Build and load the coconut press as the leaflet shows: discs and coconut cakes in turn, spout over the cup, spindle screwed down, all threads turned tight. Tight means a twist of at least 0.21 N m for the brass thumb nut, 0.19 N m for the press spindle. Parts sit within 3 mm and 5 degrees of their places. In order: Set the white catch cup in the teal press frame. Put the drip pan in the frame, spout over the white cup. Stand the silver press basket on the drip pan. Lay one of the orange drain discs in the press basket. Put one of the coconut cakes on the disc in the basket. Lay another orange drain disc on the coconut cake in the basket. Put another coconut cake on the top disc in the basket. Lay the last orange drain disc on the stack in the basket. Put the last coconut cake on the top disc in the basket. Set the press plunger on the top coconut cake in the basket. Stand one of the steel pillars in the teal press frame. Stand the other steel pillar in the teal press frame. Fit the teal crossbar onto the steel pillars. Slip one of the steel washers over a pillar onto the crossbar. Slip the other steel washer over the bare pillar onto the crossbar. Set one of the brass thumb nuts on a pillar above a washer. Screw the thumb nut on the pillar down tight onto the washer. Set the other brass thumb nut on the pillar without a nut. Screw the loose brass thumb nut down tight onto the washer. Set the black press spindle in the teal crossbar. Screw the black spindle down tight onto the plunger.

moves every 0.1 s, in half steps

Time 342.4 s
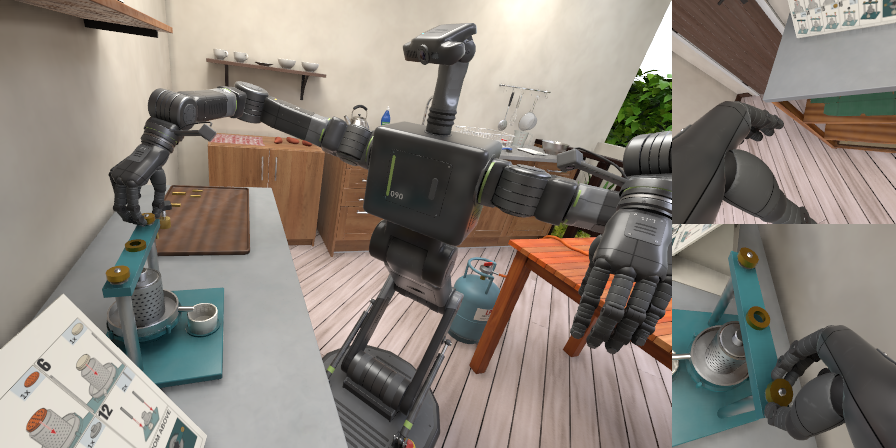C525 R414578398500600500464500407022t515527624i524564625m506565625r490541565l479539559e441529497 L591561336500600500560500580096t515512623i521394624m504394625r487393622l472396602e676545372

R500498500497504501500t502525492
R500498500500530500500r500500497l501501497
R500498500500560500500t504525492i498488496m500488495r500500497
R499498497500578500500t505524492l500500498
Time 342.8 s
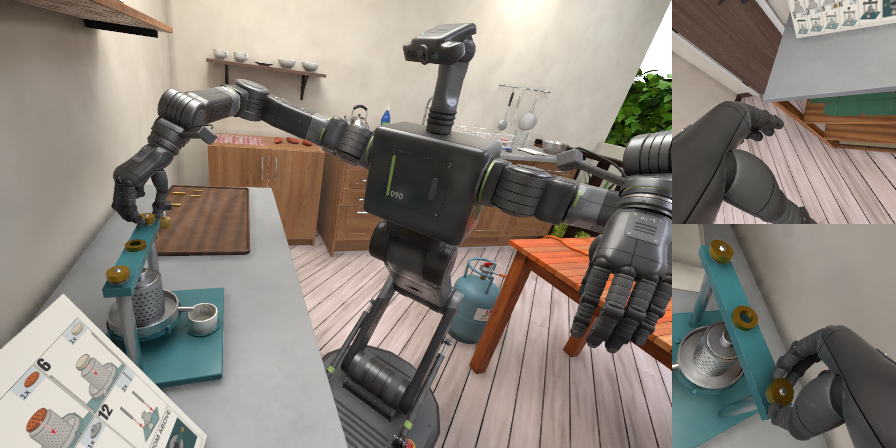C525 R415578398500600500439500420021t511528624i524563625m506565625r490541561l479540555e441527496 L591561336500600500560500580096t515512623i521394624m504394625r487393622l472396602e676545372

R498498499500580500500t508526491i498487496m500487495r500500497l500500498e506468466
R498498499500554500500t510530489i498487496m500485494l500500498
Rt507532487i498488495m499483492r499501497l500501498
R496498505t508532487i498489496l500501498
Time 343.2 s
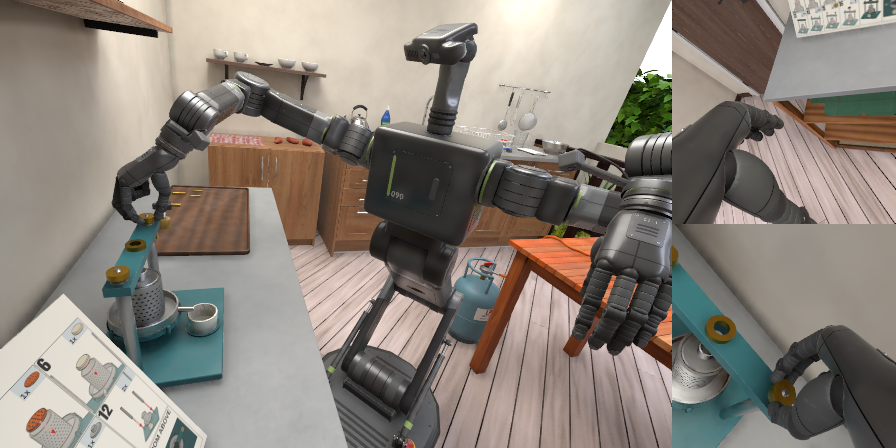C525 R415578397500600500418500443018t512529624i523559624m507565625r490541558l479540553e442523491 L591561335500600500560500580096t515512623i521394624m504394625r487393622l472396602e676545372

R496498505500502500500m499482492
Rr500501499l500501499
hold
hold
R496498505500514500500t509532487r500501499
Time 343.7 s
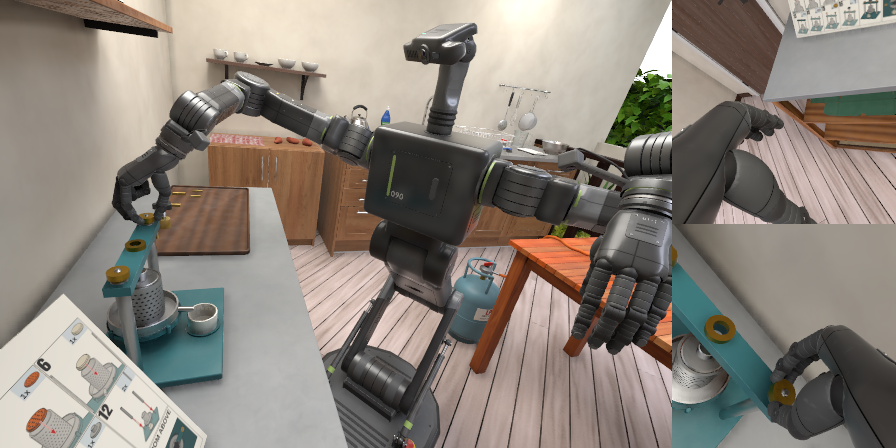C525 R415578397500600500418500443018t513529624i523560624m507565625r490542557l478542551e442523491 L591561335500600500560500580096t515512623i521394624m504394625r487393622l472396602e676545372

R496498505500526500500
R496498505500522500500
hold
hold
